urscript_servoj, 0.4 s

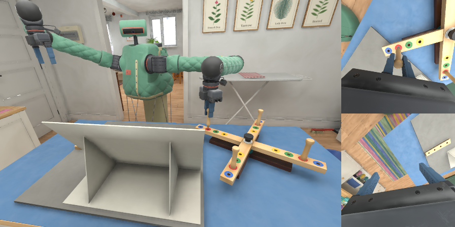R joints 117 25 -94 92 -65 97 -112, 737 3 396, 0 0 -100, 0 100 0, 110. L joints 92 102 -86 108 92 -95 -34, 487 759 145, 0 0 -100, 64 77 0, 21. Torso joints 591. Base. Camera 1135 937 449, -78 -46 -41, -49 87 -4
servoj([2.0398, 0.4348, -1.6342, 1.6089, -1.1403, 1.6905, -1.9552]) # right
rq_move(0) # right
servoj([1.6069, 1.7878, -1.5091, 1.8891, 1.6000, -1.6633, -0.5853]) # left
rq_move(207) # left
set_torso([0.591])
set_base([0.000, 0.000, 0.0000])

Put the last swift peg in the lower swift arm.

servoj([2.0367, 0.4354, -1.6315, 1.6101, -1.1430, 1.6914, -1.9539]) # right
servoj([1.6395, 1.7878, -1.5614, 1.8878, 1.5912, -1.6520, -0.5869]) # left
rq_move(255) # left
set_torso([0.592])
set_base([0.000, 0.000, -0.0004])
